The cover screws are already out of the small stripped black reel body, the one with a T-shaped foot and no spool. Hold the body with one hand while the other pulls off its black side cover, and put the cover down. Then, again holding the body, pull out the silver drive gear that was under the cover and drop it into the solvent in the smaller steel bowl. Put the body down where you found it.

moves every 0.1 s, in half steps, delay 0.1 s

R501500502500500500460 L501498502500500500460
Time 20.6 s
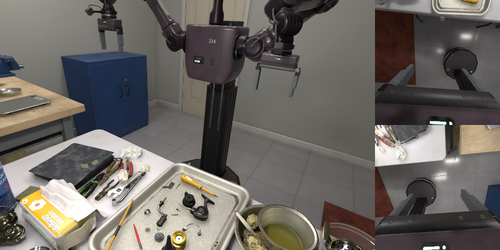C525 R413531509500600500418500557110e442460580 L576550432500600500417500556110e628469487

R501506509497498499460 L505506504500500500460
R500518519496496500460 L511516507500498500460
R498536536491492501500 L521532511498496501460
R501554551487486498460 L532550514498494501460
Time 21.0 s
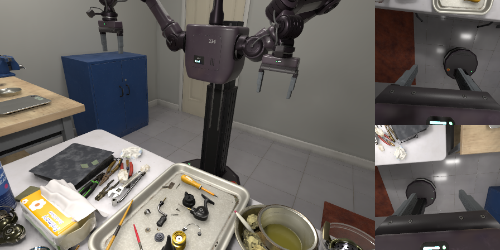C525 R413535512500600496416502554086e439463587 L579554432500600500417500555078e630472487

R505572558485482498460e480552591 L537562515497492499460
R508582556483482499460e484562594 L538568512496490500460
R517586548481482500460e478580588 L535574507497490502462
R526590536481482500500e477594577 L531578505498492501500
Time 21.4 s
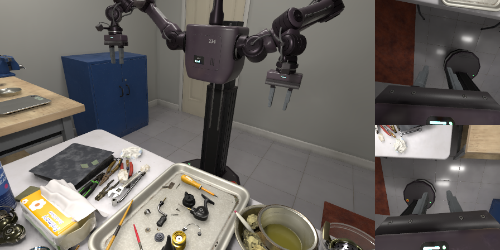C525 R415552524502599484409509541028e434478608 L586569435499600498413500549027e637479489

R536592518484482500500e479592557 L524578502497492499500
R544590499484480500500e483576538 L519578496497490499500
R552582482483480499500e483568522 L511578487497490499500
R560574468483482499500e479558504 L499578479496492500500
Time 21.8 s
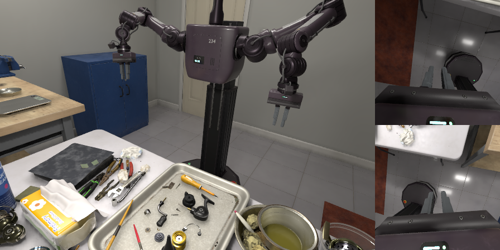C525 R426574523507595470404515524017e430496617 L590589433499600496409501542018e638484483

R565566453483482499500 L486574473497492502500
R565558442483482499500 L475566466498490501500
R564550436483482499500 L463558459497492499500
R562542432481482500500 L455548457496492500500
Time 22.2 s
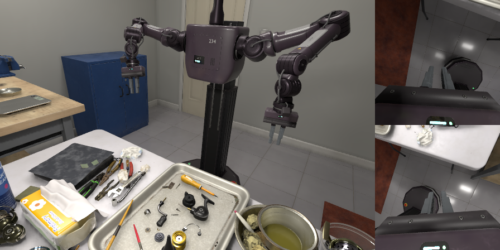C525 R438586511512591460402518510017e422515612 L585602426499600495407501538018e638499469

R553532440484484500500e478638452 L457534463496492500500
R540520455488488500500 L467520473498494501500
R532512464491492501500 L475514478498496501500
R530512468493492500500 L477512481498496501500
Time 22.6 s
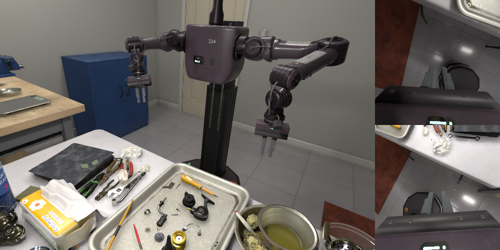C525 R448591500516587453402518499017e419538603 L577608418498600493406500533018e637521462

R529514466493492500500 L475512482498496501500e480572482
R532514460490492499500 L468512477497496499500e469548472
R538514454490490499500 L462510472497494499500e463534466
R539514448488488500500 L458510469498494501500e460528466
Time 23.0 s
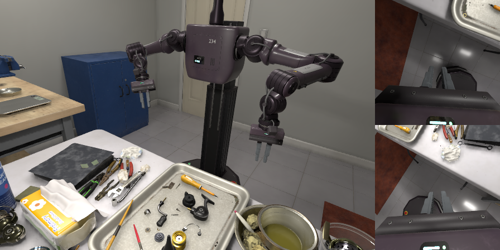C525 R456595489521583448402518489017e419550595 L569611412498600492404501529018e632532457

R544514438486486499500 L452512463498494501500e452520459
R556516426483484499500 L444512457497492499500e442518454
R562516418483482499500 L435508451496492500500e434516453
R560514414481482500500 L433506452497492502500e432512457
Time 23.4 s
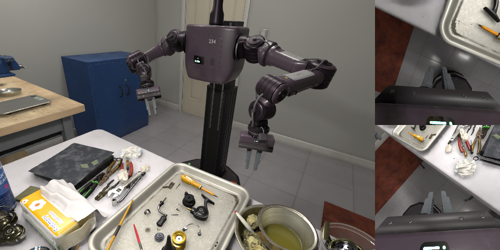C525 R466598474528577443404517477017e423563582 L558614403499600491403501524018e620536448

R560512414481482500500 L432504453497490502500e428506459
R561512416481482500500 L433502454498490501500e421498459
R560510414480482498500 L432500453497492499500e419490463
R560510414482480497500 L431498451496492500500e417484466
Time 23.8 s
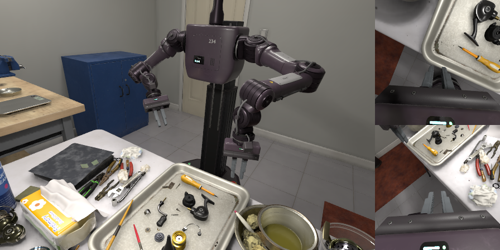C525 R480601455536569437409513461017e430572567 L543615392499599490402501517018e604536439

R558508414482480497500 L432498453497492502500e415482472
R558506414481482500500 L432496453497490502500e412486478
R558504414481482500500 L434494456496490500500e409492485
R558504414480482498500 L437494458496492500500e405494490
